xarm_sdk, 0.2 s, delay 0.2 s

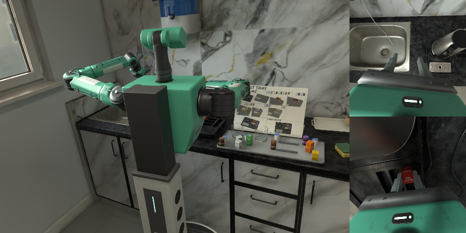R 693 38 63, 0 0 -100, 100 -9 0, 28. L 581 432 345, 59 -1 -81, -22 -96 -15, 56. Base. Camera -943 -517 804, 83 40 -39, 40 -91 -10
right.set_servo_cartesian([693.1, 37.9, 62.6, -180.0, -0.3, 84.6])
right.set_gripper_position(218)
left.set_servo_cartesian([581.0, 432.3, 344.8, -169.5, -34.6, -18.9])
left.set_gripper_position(436)
base.move(0.0, 0.0, 0.0)

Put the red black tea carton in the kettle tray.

right.set_servo_cartesian([692.9, 37.5, 61.5, -180.0, -0.1, 84.6])
right.set_gripper_position(334)
left.set_servo_cartesian([581.1, 432.3, 344.7, -169.4, -34.5, -19.0])
base.move(0.0, -0.1, 0.0)
